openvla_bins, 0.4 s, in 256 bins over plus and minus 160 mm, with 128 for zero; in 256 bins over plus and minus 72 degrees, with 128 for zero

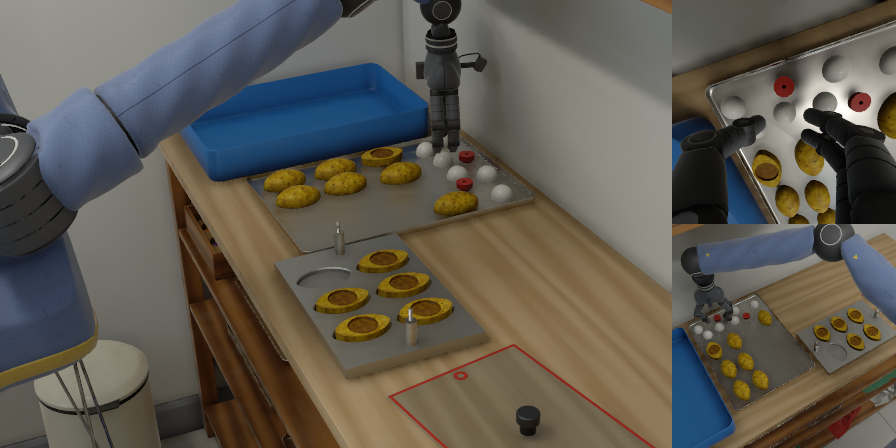R 211 -174 2197, 7 88 47, 0 47 -88, 48, tips 0 -36 177, 15 35 178, -15 35 178. Base. Camera 958, -6 -88 -47

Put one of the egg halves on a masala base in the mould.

129 148 139 128 128 128 64 128 134 128 128 122 128 128 122 128 128 128 128
